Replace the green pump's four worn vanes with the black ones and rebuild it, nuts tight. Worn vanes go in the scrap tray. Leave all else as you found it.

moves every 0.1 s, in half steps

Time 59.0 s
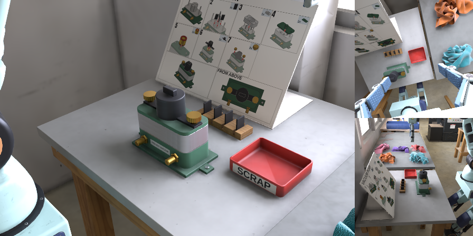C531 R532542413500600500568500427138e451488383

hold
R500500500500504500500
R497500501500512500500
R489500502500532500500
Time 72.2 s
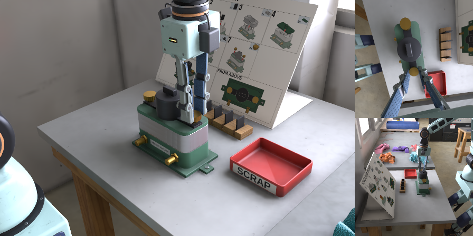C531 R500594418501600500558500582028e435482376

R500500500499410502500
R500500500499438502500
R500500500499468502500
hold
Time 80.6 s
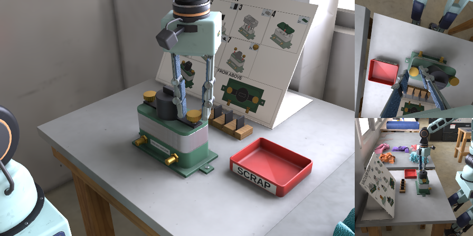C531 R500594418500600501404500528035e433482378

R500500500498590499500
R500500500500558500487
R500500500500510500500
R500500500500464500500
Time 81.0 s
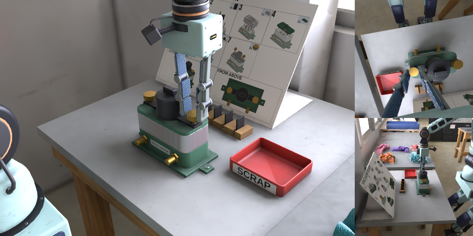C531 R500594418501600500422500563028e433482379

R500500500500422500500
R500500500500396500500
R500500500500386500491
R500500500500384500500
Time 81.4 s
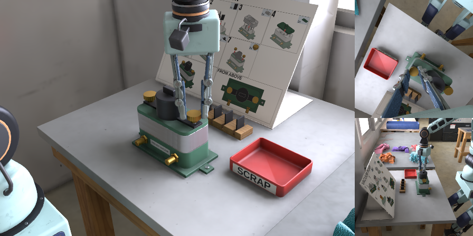C531 R500594418500600500400500490028e433482378

R500500500500382500500
R500500500500382500500
R500500500500384500500
R500500500500384500500
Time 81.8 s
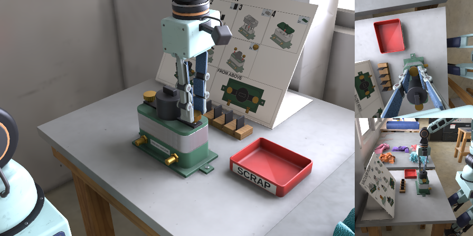C531 R500594418500600500445500417028e434482377

R500500500499382502500
R500500500499382502500
R500500500500382500500
R500500500500384500500
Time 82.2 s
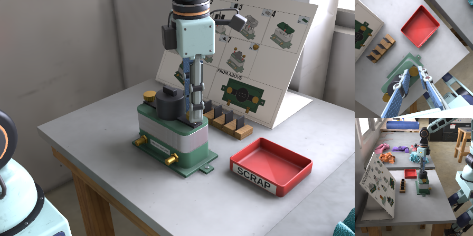C531 R500594418500600500531500405028e434482377

R500500500500382500500
R500500500500382500500
R500500500500384500500
R500500500500382500500
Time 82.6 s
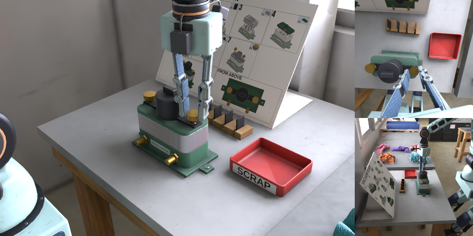C531 R500594418500600500588500453028e435482376

R500500500500382500500
R500500500500382500500
R500500500500382500500
R500500500500384500500
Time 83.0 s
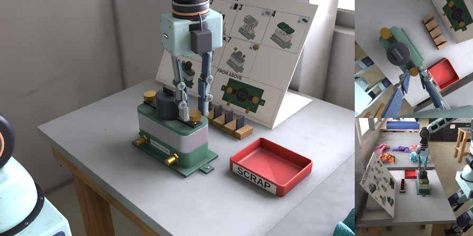C531 R500594418501600500587500550028e435482376

R500500500500382500500
R500500500500386500500
R500500500500410500500
R500500500500438500500
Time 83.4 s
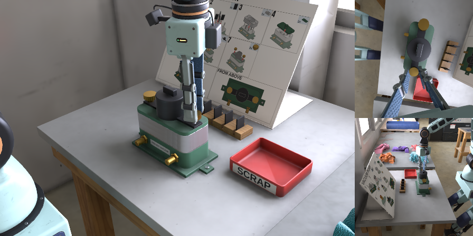C531 R500594418501600500535500594028e435482375

R500500500500468500500
R500500500500490500500
hold
hold
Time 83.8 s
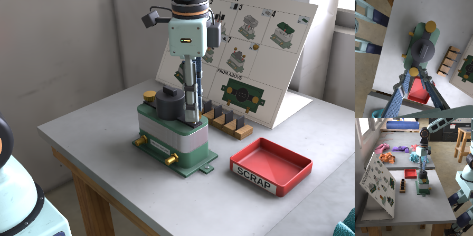C531 R500594418501600500521500598028e435482375

R500500500500522500510
R500500500500550500507
R500500500500580500500
R500500500500604500500
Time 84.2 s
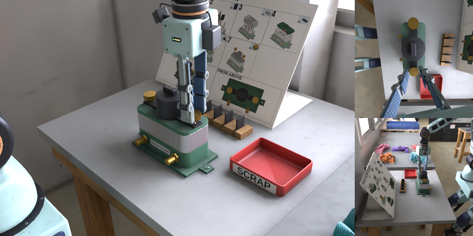C531 R500594418501600500562500578035e435482375

R500500500500614500500
R500500500500616500500
R500500500500618500500
R500500500500616500500
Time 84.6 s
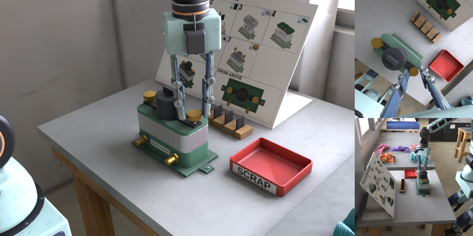C531 R500594418501600500600499501035e435482376

R500500500500618500500
R500500500500616500500
R500500500500616500500
R500500500500618500500
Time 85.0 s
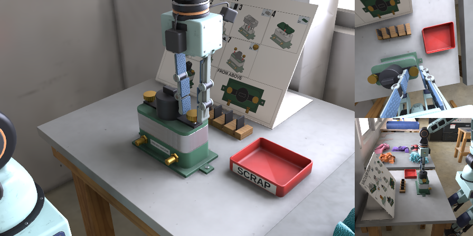C531 R500594418500600500564500423035e435482376

R500500500500616500500
R500500500500616500500e495502508
R500500500500616500500
R499500502500618500500
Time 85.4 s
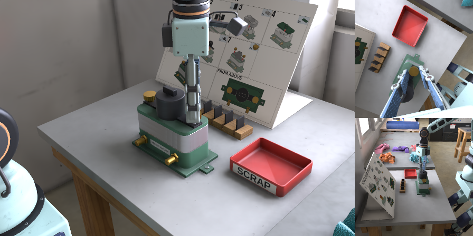C531 R500594418500600500492500400035e434483378

R500500500500618500500
R500500500500618500500
R500500500500616500500
R500500500500616500500
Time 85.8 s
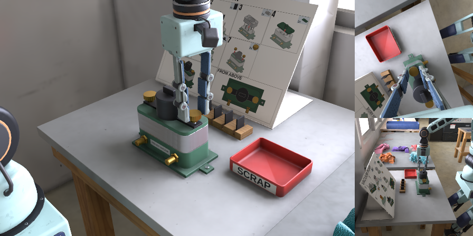C531 R500594418500600500411500454035e433483378

R500500500500616500500
R500500500500616500500
R500500500500616500500
R500500500498612499500
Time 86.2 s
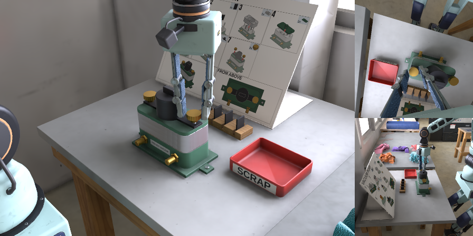C531 R500594418500600501408500538035e433483379

R500500500498590499500
R500500500500560500487
R500500500500510500500
R500500500500462500500
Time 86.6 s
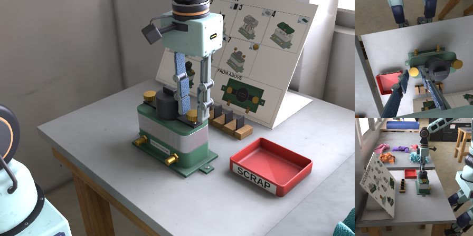C531 R500594418500600500422500563035e433483379

R500500500500422500500
R500500500500396500500
R500500500500386500500
R500500500502384501500
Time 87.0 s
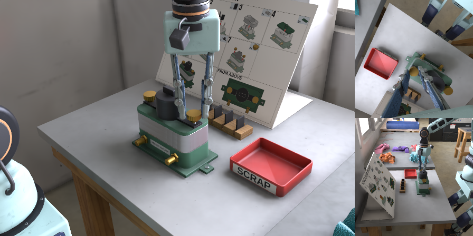C531 R500594418500600500401500490029e433483378

R500500500502384501500
R500500500500382500500
R500500500500382500500
R500500500500382500490
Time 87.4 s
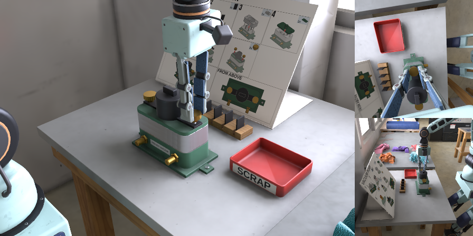C531 R500594418500600500445500416028e434483378

R500500500500382500500
R500500500500382500500
R500500500500382500500
R500500500500384500500
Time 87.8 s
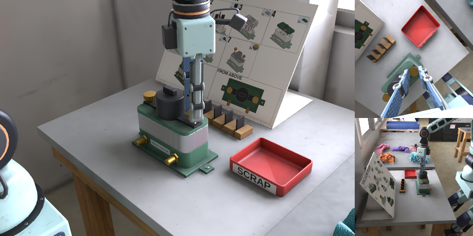C531 R500594418500600500531500405028e434483377

R500500500500384500500
R500500500500382500500
R500500500502384501500
R500500500500384500500
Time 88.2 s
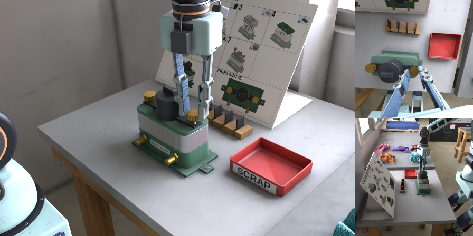C531 R500594418500600500593500464028e434483377

R500500500500382500500
R500500500502382501500
R500502500500382500500
R500502500500382500500
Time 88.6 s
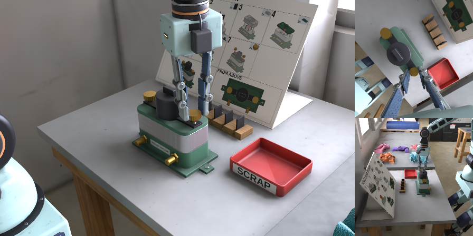C531 R500594418501600500592499539028e434482376

R500500500499382502500
R500500500500388500500
R500498500500410500500
R500498500500438500500
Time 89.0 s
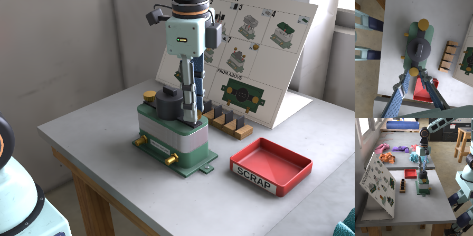C531 R500594418500600500530500595028e435482375

R500496500500466500500
hold
hold
hold
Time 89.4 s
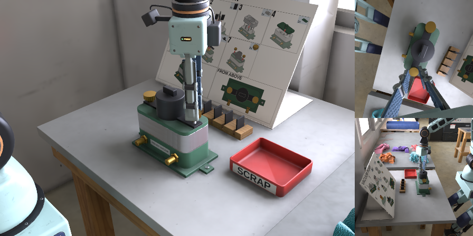C531 R500593418500600500521500598028e435482375

R500490500500502500500
R501476503500506500500
R503458507500522500500
R508448513500544500500
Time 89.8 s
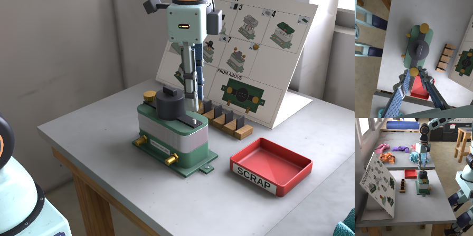C531 R501588418501600500529500596028e433482374

R513462520499568502500
R516482527499590502500
R518496531500602500500
R518502531500606500500
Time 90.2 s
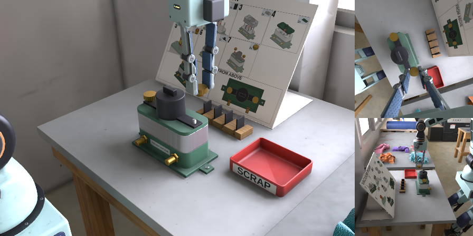C531 R504583424500600500580500560028e436483377

R518516531500606500500
R518534531500608500500
R518556531501608498500e524514544
R519574529501606498500
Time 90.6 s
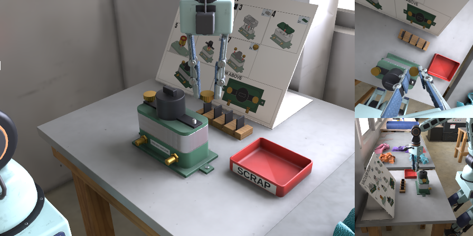C531 R508592431500600500597500474028e442486385

R516584530500604500500
R517588528500602500500
R515584524499586497500
R511580519499568497500
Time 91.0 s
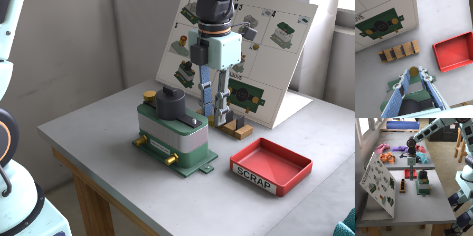C531 R512611437499600499557500418028e449492397

R507566512501544498500
R504550505501522498500
R502530501501508498500
R499514502501502498513
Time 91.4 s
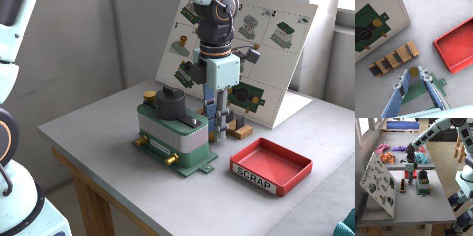C531 R513621439500600500544500410028e453496403

R498504499
hold
hold
hold
hold
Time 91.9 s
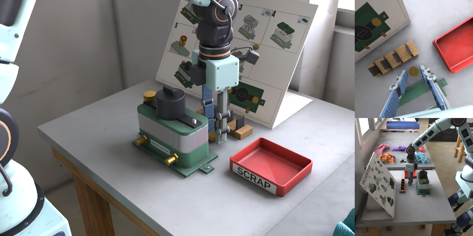C531 R512621438500600500544500410041e453496403

R500490500
R500476500
R500448500
R497422501500506500500
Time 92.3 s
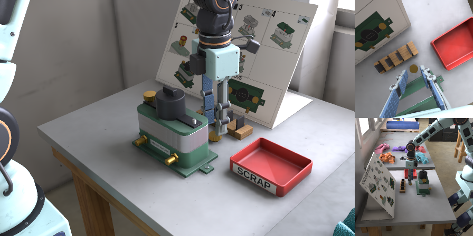C531 R512613438500600500543500410041e451494401

R489406502499522502500
R478402505499542502500
R462402506502570501500
R451402506500592500493
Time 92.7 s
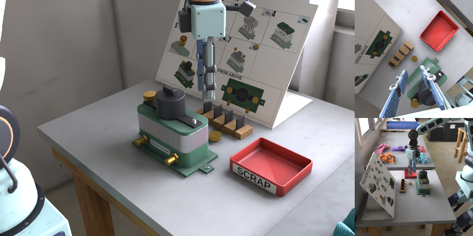C531 R506591439500600501503501400041e441488394

R443414503499606502500
R443436506499610502500
R441464507499612502500
R441486507499610502500
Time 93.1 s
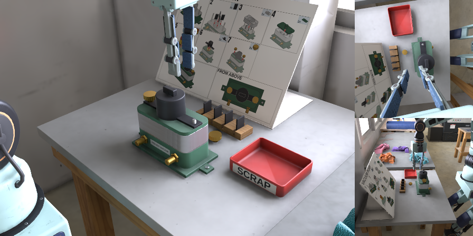C531 R495579440501600500437501422034e431483385

R441496507501612503500
R443500506502610501500
R448502506499602502500
R453506505499592502500
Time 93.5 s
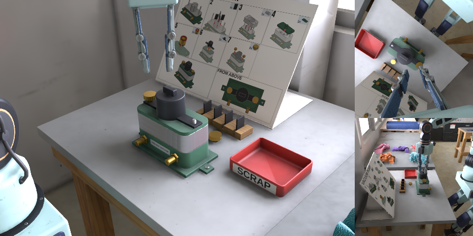C531 R481579442500600500400500501034e427482379

R466520504500568500500
R476532501500544500500
R487530501499522502500
R496520502
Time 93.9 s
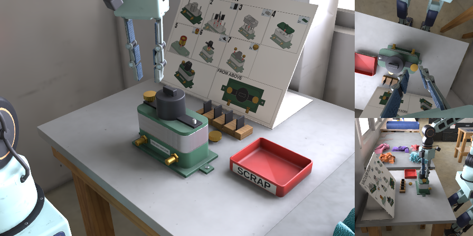C531 R477584442501600500404501529034e426482378

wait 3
R500500500
hold
hold
R500500500500492500500
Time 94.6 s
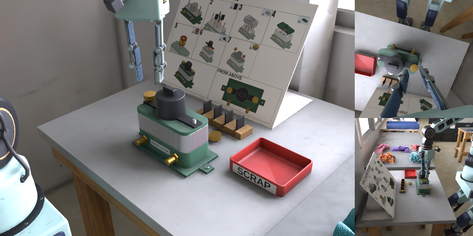C531 R477585442500600500404500529034e426482379

R500500500500482500500
R500500500500472500500
R500500500500464500500
R500500500500460500500
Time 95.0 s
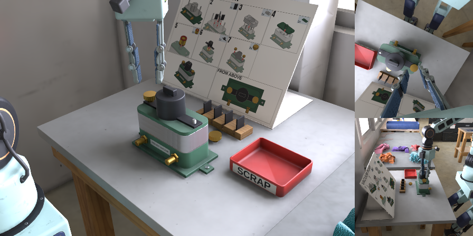C531 R477585442500600500401500510034e426482379

R500500500500462500500
R500502500500470500500
R500508500500480500500
R500522500500490500500
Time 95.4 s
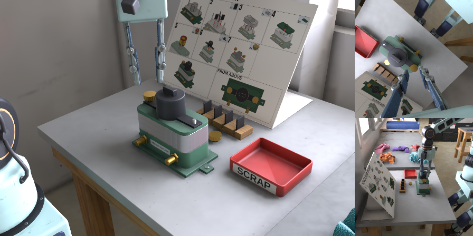C531 R477586442500600500401500487034e426482379

R500534500
R499536502
R500532500
R500522500
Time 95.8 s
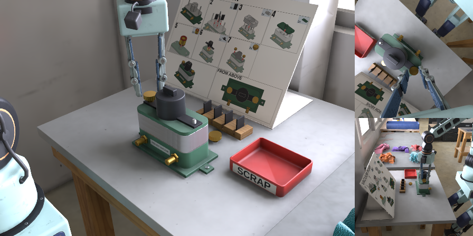C531 R477594443500600500401500486034e427483383

R500510500502500501483
hold
hold
hold
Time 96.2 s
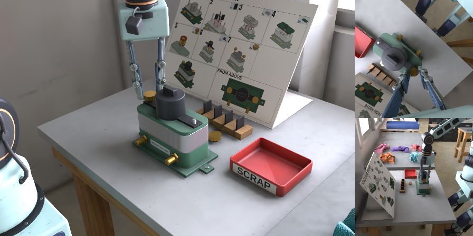C531 R477595443500600501401500485029e427483383

hold
hold
hold
hold
R500500500500478500500
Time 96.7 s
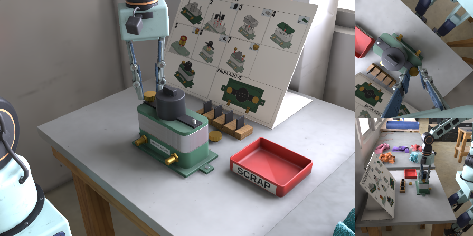C531 R477595443500600501401500485028e427483383

R500500500500452500500
R500500500500420500500
R500500500501396498500
R498500499501386498500
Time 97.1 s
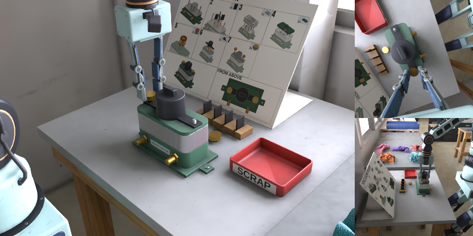C531 R477595443500600500418500443028e428483383

R498500499500384500500
R498500499500382500500
R498500499502384501500
R498500499502384501500
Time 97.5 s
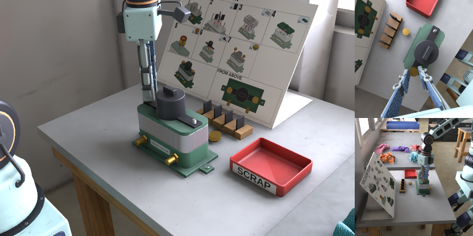C531 R477595443500600500492500400028e429483383

R498500499502384501500
R498500499502384501500
R499500497502384501500
R499500497502384501500
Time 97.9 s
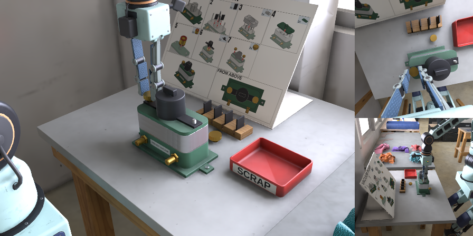C531 R477595443500600500579500438028e429483382

R499500497501384503500
R499500497499382502500
R499500497499384502500
R499500497499384502500
